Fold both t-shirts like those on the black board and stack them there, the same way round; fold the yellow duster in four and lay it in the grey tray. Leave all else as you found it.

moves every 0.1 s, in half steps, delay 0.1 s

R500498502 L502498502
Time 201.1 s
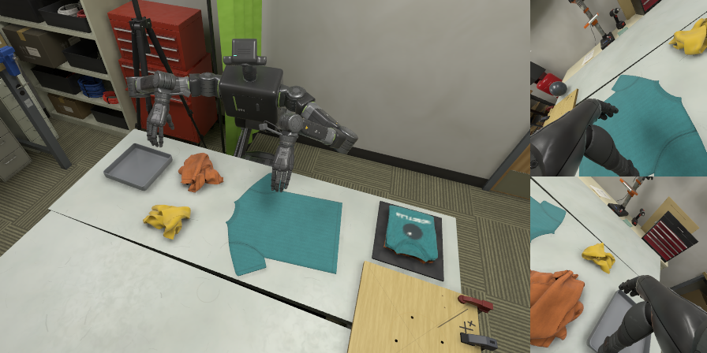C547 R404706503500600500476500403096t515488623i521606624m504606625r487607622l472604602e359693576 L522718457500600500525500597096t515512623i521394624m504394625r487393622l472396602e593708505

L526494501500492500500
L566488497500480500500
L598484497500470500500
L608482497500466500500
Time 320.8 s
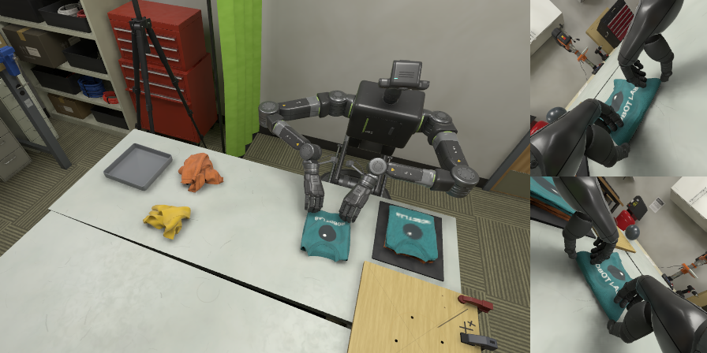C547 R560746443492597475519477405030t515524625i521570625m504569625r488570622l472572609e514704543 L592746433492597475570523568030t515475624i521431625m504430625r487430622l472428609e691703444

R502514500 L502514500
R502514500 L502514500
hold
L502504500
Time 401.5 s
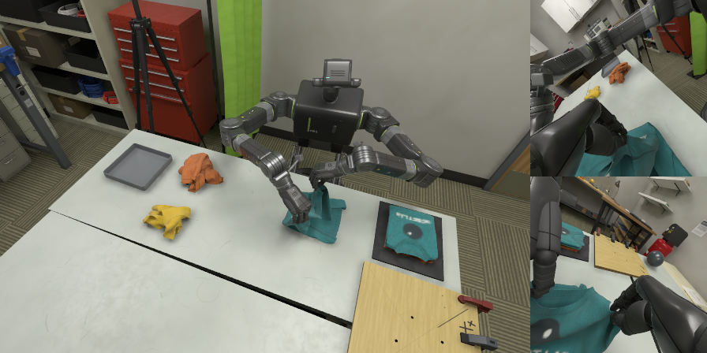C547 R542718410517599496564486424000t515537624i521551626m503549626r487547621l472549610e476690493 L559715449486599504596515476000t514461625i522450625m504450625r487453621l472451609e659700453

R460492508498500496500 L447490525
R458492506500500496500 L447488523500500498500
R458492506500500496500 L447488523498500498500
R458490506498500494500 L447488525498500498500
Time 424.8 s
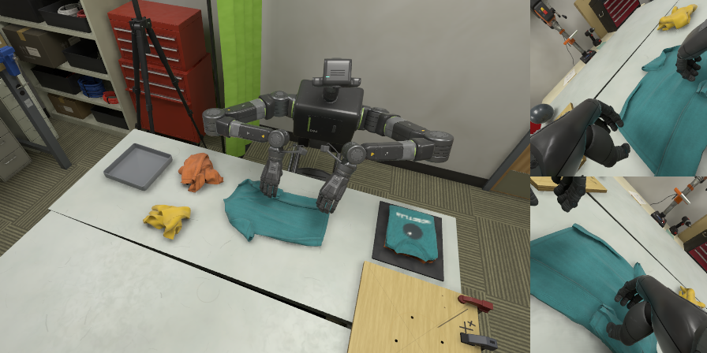C547 R521739459503599510475511404039t515520624i521573625m504574625r487574622l472576609e456695515 L566724430500600500563500577030t515476624i521431625m504431625r487430622l472428609e661674458

R502518502
R502518502
R502518502
R502516500
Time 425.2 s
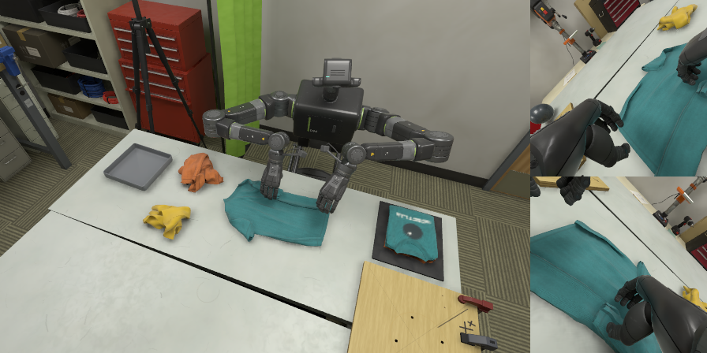C547 R521743459502599510476511404039t515520624i521573625m504574625r487574622l472576609e455697515 L566724430500600500563500577030t515476624i521431625m504431625r487430622l472428609e661674458

R502516500
R502516500
hold
hold
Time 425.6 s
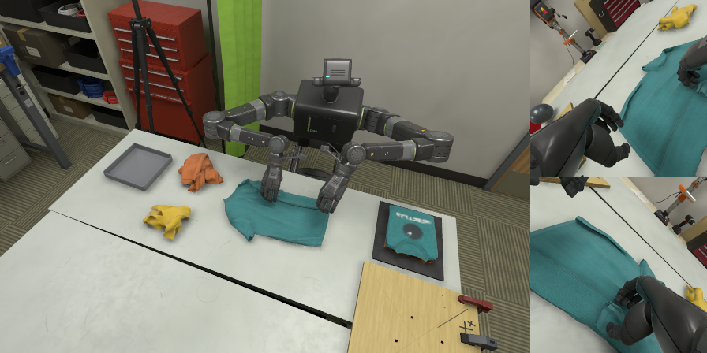C547 R521746459502599510476511404039t515520624i521573625m504574625r487574622l472576609e456699515 L566724430500600500563500577030t515476624i521431625m504431625r487430622l472428609e661674458

hold
R502496504t500505500i500496500m500496500r500495500l500495500
R502498506t500506500m500495500l500494500
R502498506i500496500m500495500r500494500
R502498506t500505500i500496500m500495500r500494500l500495500
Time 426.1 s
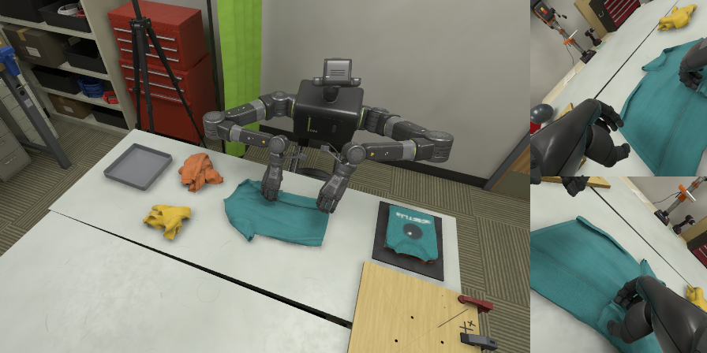C547 R521746459502599510476510404031t515524624i521570625m504570625r487569622l472571609e456699515 L566724430500600500563500577030t515476624i521431625m504431625r487430622l472428609e661674458

R502498506t500504500i500496500m500495500r500494500l500495500
R502498506t500504500i500496500m500495500r500494500l500495500
R502498506t500505500i500496500m500495500r500494500l501495500
R502498506i501496500m500495500r500494500l501495500
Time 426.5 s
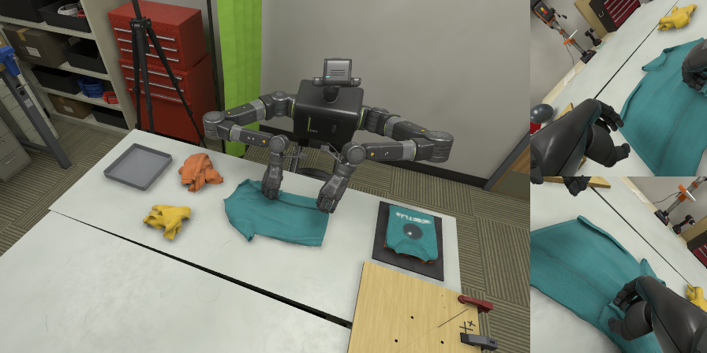C547 R521746460502599510476510404021t515529625i520565625m504564625r487562622l472565609e455700515 L566724430500600500563500577030t515476624i521431625m504431625r487430622l472428609e661674458

R502498508t500505500i501496500m500495500r500494500l500495500
Rt500505500i500496500m500495500r500494500l500495500
R502498506t500505500i500496500m500495500r500494500l500495500
R502500506t500505500i500496500m500495500r500494500l500495500e500494500
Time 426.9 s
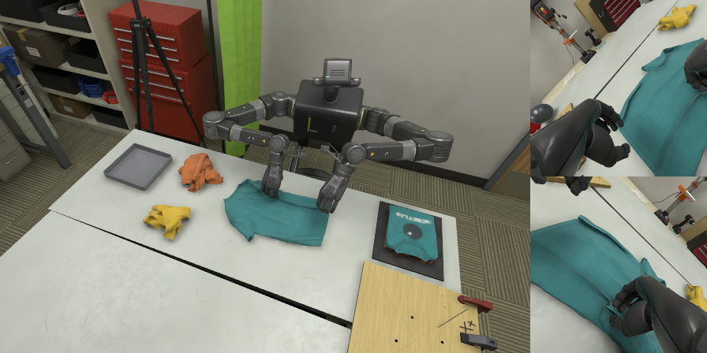C547 R522746461502599510476510404009t515535625i521560625m504558626r487555622l472559609e455700515 L566724430500600500563500577030t515476624i521431625m504431625r487430622l472428609e661674458

Rt500505500i500495500m500494500r500494500l500495500
Rt500505500i500495500m500494500r500495499l500495500
R502498502t500506500i500495500m500494500l500495500
Rt500507499i500494500m500494499l500496500
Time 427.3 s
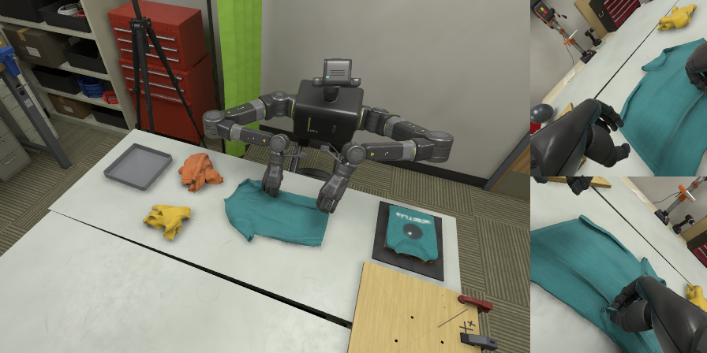C547 R522746461502599510476510404001t515538625i521556626m504552626r487548622l472552609e455699516 L566724430500600500563500577030t515476624i521431625m504431625r487430622l472428609e661674458

Rt500508499i500494499
Rt500504498i500492498
Rt501512496m501494497
Rt502524491i498488496m501491496
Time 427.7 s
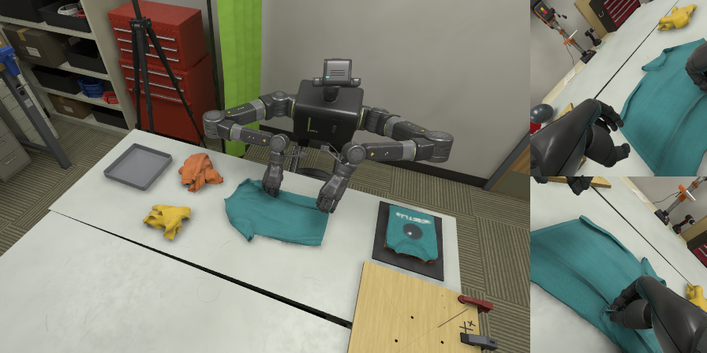C547 R522746461502599510476510404000t515538626i522552626m503550627r487547621l472549609e455699515 L566724430500600500563500577030t515476624i521431625m504431625r487430622l472428609e661674458

Rt504535484i497483492m501489494
Rt505536482i497482491
Rt505536483i497482491m503488494
R500496502i496483492
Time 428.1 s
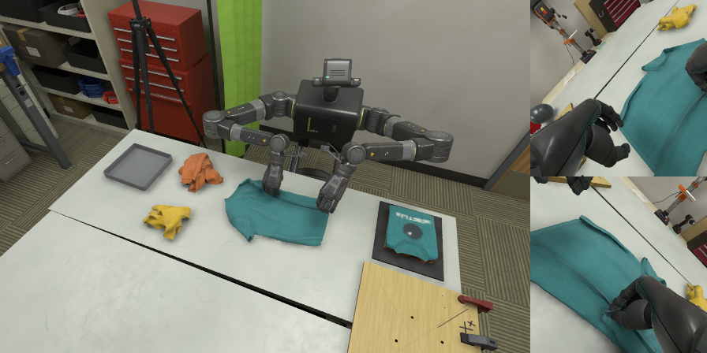C547 R522746461502599510476510404000t514541625i524551626m501550627r487547621l472549609e455699515 L566724430500600500563500577030t515476624i521431625m504431625r487430622l472428609e661674458

R494488500500506500500
R488478495498512500500
R482470493498516500500i498481491
R482470493498516500500i499480491
